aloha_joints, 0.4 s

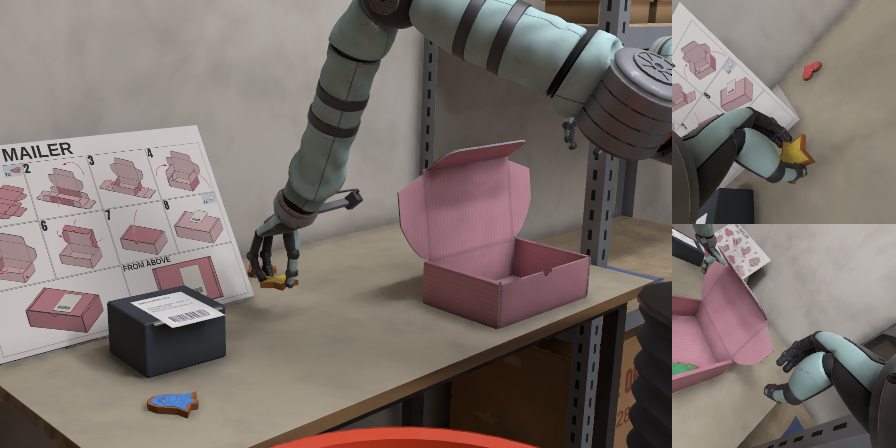R joints 97 46 -80 96 98 -42 30, 532 44 230, 4 22 -98, 54 82 20, 29, tips 13 18 104, 18 60 105, 3 60 105. L joints -52 136 -3 97 14 -15 154, 401 596 62, 0 0 -100, -80 -60 0, 35, tips 13 -13 105, 18 -59 106, 3 -62 106. Torso joints 239. Base. Camera -875 749 471, 95 -18 -25, -18 -98 1
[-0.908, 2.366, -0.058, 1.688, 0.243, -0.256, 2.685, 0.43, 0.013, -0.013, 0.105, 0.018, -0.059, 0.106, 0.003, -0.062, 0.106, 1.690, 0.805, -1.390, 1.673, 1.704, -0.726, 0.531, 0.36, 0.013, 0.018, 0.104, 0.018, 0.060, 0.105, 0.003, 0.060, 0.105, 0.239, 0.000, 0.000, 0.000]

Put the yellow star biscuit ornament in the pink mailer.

[-1.044, 2.432, 0.049, 1.532, 0.252, -0.144, 2.667, 0.25, 0.013, -0.020, 0.104, 0.017, -0.055, 0.105, 0.004, -0.057, 0.104, 1.688, 0.752, -1.378, 1.562, 1.757, -0.743, 0.462, 0.36, 0.013, 0.018, 0.104, 0.018, 0.060, 0.105, 0.003, 0.060, 0.105, 0.239, -0.020, -0.015, 0.015]
